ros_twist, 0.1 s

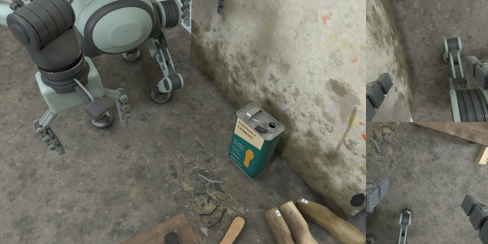R 635 -204 485, 0 0 -100, 0 -100 0, 116. L 320 252 435, 0 0 -100, 0 -100 0, 116. Camera 992 -207 915, -55 31 -78, 50 87 -1

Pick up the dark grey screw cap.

right_twist: {linear: {x: 0.001, y: 0.000, z: 0.000}, angular: {x: 0.00, y: 0.00, z: 0.00}}
right_gripper: {position: 0.116}
left_twist: {linear: {x: 0.000, y: 0.001, z: 0.000}, angular: {x: 0.00, y: 0.00, z: 0.00}}
left_gripper: {position: 0.116}
